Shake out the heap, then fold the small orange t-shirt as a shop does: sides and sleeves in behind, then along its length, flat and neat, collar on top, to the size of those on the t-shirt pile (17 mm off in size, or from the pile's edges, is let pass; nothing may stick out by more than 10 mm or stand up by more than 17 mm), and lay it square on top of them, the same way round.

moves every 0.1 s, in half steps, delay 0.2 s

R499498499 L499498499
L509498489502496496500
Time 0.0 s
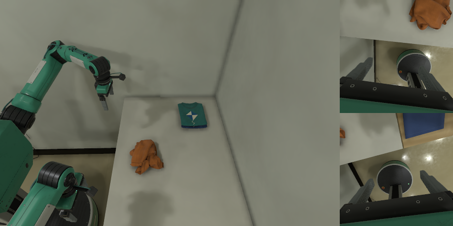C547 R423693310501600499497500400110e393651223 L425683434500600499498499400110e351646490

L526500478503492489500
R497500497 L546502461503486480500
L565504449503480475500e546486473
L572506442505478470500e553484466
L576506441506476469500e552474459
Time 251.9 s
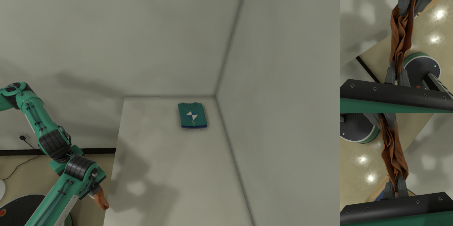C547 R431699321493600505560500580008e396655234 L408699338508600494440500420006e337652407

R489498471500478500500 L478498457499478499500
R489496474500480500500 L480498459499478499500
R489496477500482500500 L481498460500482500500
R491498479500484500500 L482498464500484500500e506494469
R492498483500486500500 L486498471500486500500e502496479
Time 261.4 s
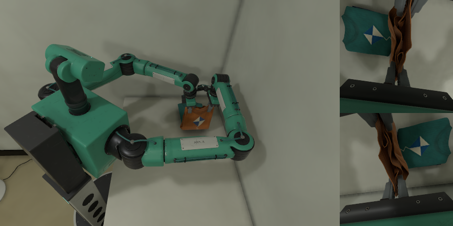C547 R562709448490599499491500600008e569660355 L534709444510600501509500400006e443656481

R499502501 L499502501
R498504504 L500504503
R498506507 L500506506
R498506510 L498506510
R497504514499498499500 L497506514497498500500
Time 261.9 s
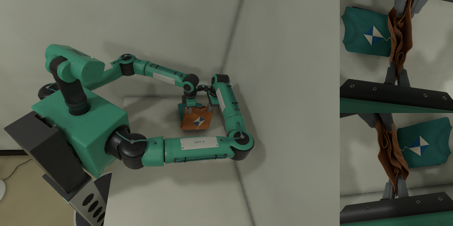C547 R563710449490599499491500600008e569660356 L535710445510600501509500400006e443657481

R495504524 L494506522
R495506532497500500500 L494506534497500500500
R493506539496500498500e492494552 L492506541496500498500
R492506544496500498500 L493506542e487506515
R492508544496500498500 L492508544496498498500e487504515
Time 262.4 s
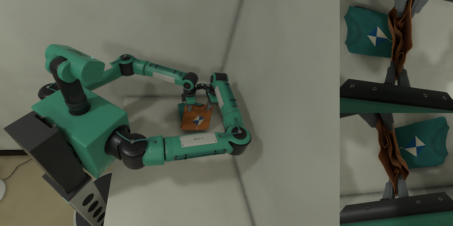C547 R562713456490599496490503599008e568660365 L534712452510599498509497400006e441659485

R493512539 L492510541494500500500e488514514
R493514539496500498500 L492514541494500500500e490518513
R492516541496500498500 L493518539
R492520541496500498500 L493520539496500498500
R494518537496500498500 L494518537
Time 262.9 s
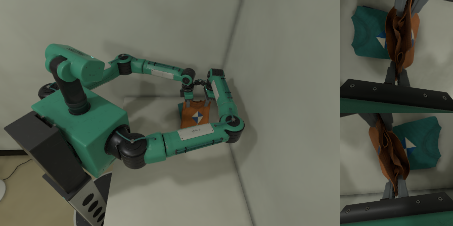C547 R561717468491599492491507599008e565661379 L533717464510599494509493401006e436662489

R494522531496500498500 L494520531496498498500
R495522527497500500500 L494522528494498500500
R497518523497500500500 L495518524
R494512517 L495512515
R494504508 L496506507
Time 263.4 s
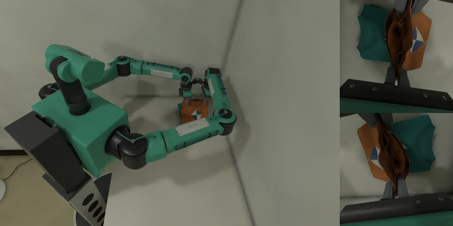C547 R560723477491599488491511599008e561664390 L532723473511599490510489401006e434667492

hold
R499498499
hold
hold
hold
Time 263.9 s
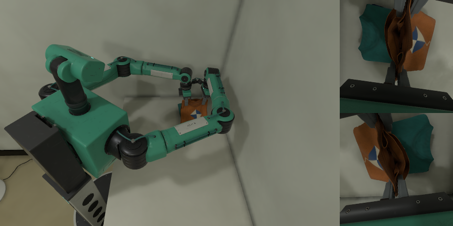C547 R560724478491599488491511599008e560664391 L532724474511599490510489401006e433667492

R496504507499500499500 L497506508497500500500
R495514515497500500500 L495514515
R495522524497500500500 L495522524496500498500
R495524527496500498500 L495524527496500498500
R494526525496500498500 L495526527496500498500
R492526524496500498500 L495526524496500498500
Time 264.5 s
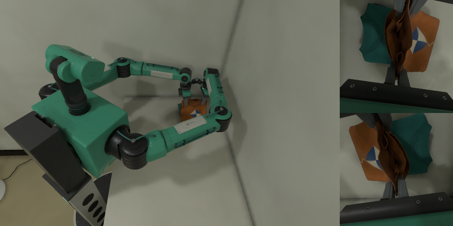C547 R560728482491599486491513599008e557667397 L532728478511599488509487401006e432671492

R495526521497500500500 L495524524496500498500
R495524521497500500500 L495524521496500498500
R495522518496500498500 L495522518497500500500
R495522515 L495520515497500500500
R495520513 L495520513
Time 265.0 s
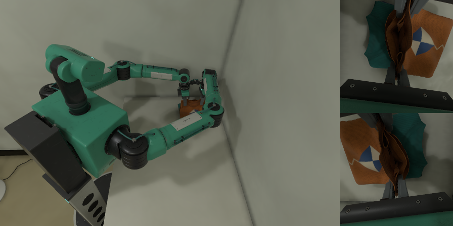C547 R559735488491598482491517598008e551671407 L532735484512598484509483402006e432676493

R497516511e480506528 L496518510
R496512510 L497514508
R497510506 L496510507
R497508503 L496508504
R497504503 L497504503
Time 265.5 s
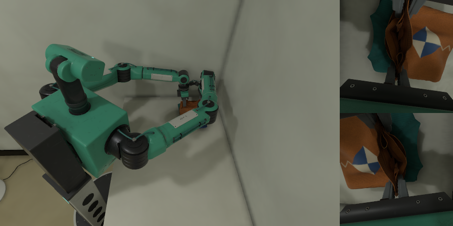C547 R559740492492598481491518598008e547673411 L531741488512598483509482402006e432679492

R496502501
L497500500
hold
hold
L497500500
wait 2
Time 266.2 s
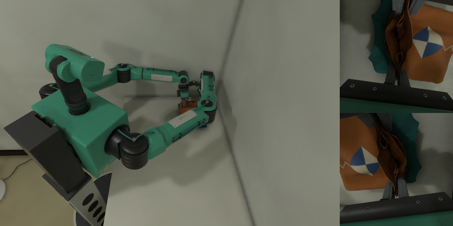C547 R559741492492598481491518598008e547673411 L531742488512598483509482402006e432679492

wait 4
R497500500500500500534 L497500503500500500536
R496500507503500500500 L497498508503500500500
R497498514507500502500 L495496515507500502500
R495496518510500502500 L495494518508500500500e509486497
R494496517508500500500 L494494517508500500500
R496496510506500500500 L494494511
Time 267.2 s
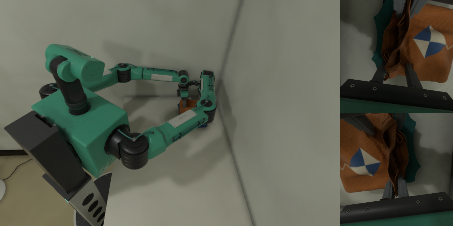C547 R559741495491598485491514599016e546673412 L531742491511598486509485401042e432677492

hold
L497498500
hold
hold
hold
R497498503503500500500 L497498503503500500500
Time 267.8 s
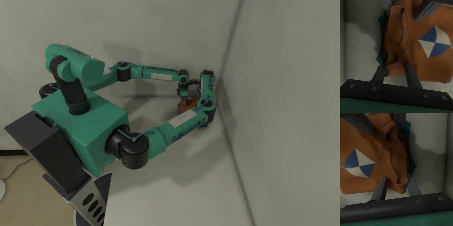C547 R559741496491599487491512599042e546673412 L531741493511599489509488401042e432676492

R496498507506500500500 L496498507506498500500
R496498510507500499500 L496498510508498500500
R495498513508500500500 L494498514510500499500
R495498515510500502500 L495498515511500500500
R497498514511500500500 L495498515510500502500
R495498513510500499500 L497498511510500502500
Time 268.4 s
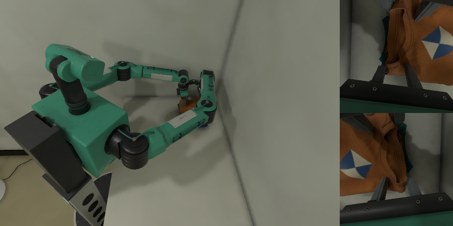C547 R558741499490599493491506599042e546674412 L530741496511599496509494401042e431675493

R496498510508502500500 L497498511508500500500
R494498508508500500500 L497498508507500499500
R496500504506500500500 L496500507506500500500
hold
hold
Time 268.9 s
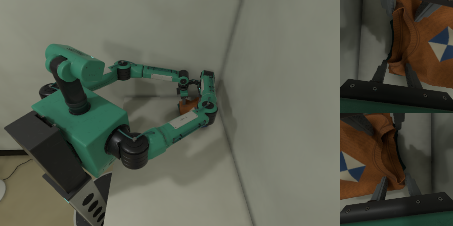C547 R558742503490599501491498600042e547675410 L530742499510599503509502400042e432674493

R499496499
hold
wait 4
R496498504503500500500 L496498504501500499500
R497498508506500500500 L497496508504500499500
R497498511506500500500 L497496511506500500500
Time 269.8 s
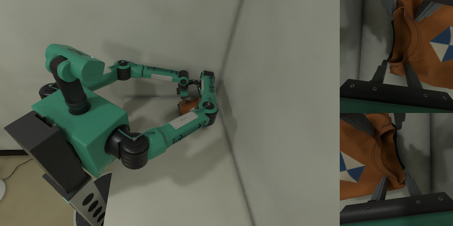C547 R558742503490599503491496600042e547675410 L530742499510599504509503400042e432674493

R497500511508500500500 L497498511508500500500
R496504510 L496504510
R496508507504500502500 L496508507506500500500
R496510504503500500500 L496510504
R496510501 L496508501
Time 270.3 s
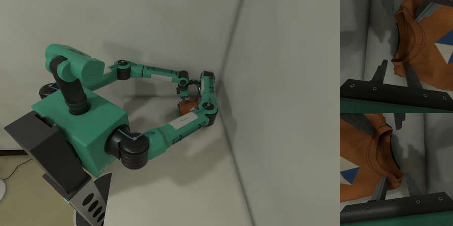C547 R558743506489599508491491599042e547676410 L530743502510599510509509401042e432674493

hold
hold
hold
R497506500503500500500
hold
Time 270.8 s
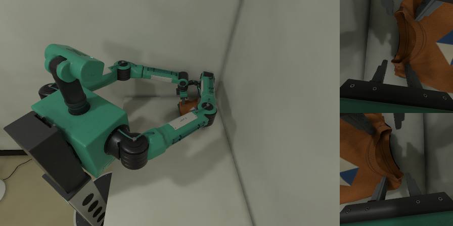C547 R558743506490599508491491599042e547677411 L530744502510599510509510401042e432674492

hold
hold
L499502501
R496504501 L499504501
hold
hold
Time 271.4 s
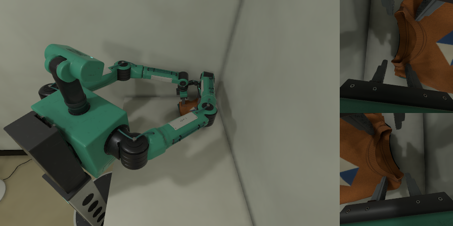C547 R558743506490599509491490599042e547677410 L530744502510599510509509401042e432675492

hold
hold
R497504500 L497504503
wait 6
R494498500 L497498500
R494492500500500500500 L497490500
R496486498 L497482500
R496480498499498501500 L496474498500500500500
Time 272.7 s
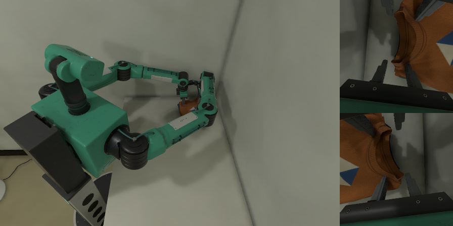C547 R558743506490599508491491599042e547676410 L530744502509599510509509401042e432674492

R496474496 L496468496
R496470493497500500500 L497468491497500500500
R499466479496500498500 L499466479496500501500
R502464465496500498500 L501466466494500500500
R502466451494500500500 L504468452496500498500
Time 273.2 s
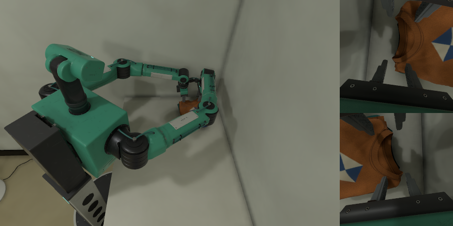C547 R558736505489599506490493599042e549673409 L530736501509599508509507401042e432671493

R503470445494500500500 L503472445494500500500
R503476445494500500500 L501478443494500500500
R503480448494500500500e523486464 L500482448496500498500e509492492
R501486449 L500488450e511492492
R501490452497500500500 L501490455497500500500e512498489
